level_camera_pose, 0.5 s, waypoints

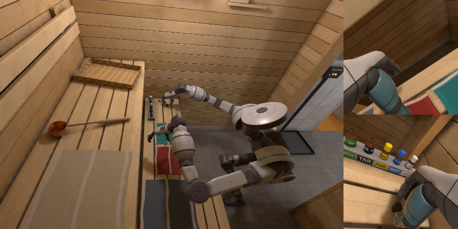R 86 1186 1390, -1 100 1, -97 -1 25, 45, tips 22 25 153, 30 90 154, 6 91 154. L 21 1063 814, 0 100 0, 100 0 4, 119, tips 22 14 152, 30 -130 154, 6 -130 154. Base. Camera 1230, 8 69 72, 99 -11 0
R521797597499600501403499525045t500500500i500500500m500500500 L505766453500600500600500504119t500500500i500500500m500500500 B500500500

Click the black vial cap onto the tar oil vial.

R521803597499600501403499525040t500505500i500497500m500497500
